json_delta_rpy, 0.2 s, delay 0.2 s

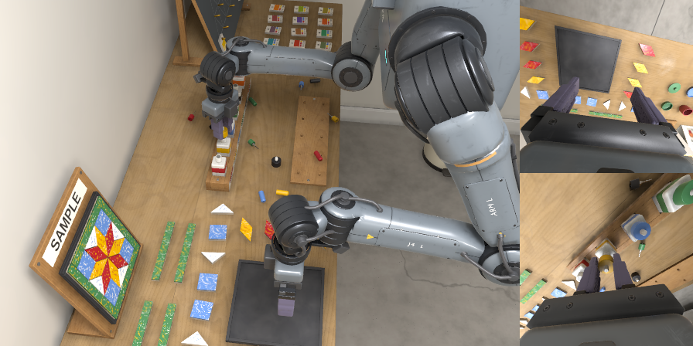R 436 -225 115, -1 -1 -100, -52 -86 1, 27. L 221 290 209, 0 0 -100, 0 100 0, 94. Base. Camera 218 822 1119, 7 -67 -74, -99 -11 0

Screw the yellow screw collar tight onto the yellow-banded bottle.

{"right": {"grip": 0.00}}
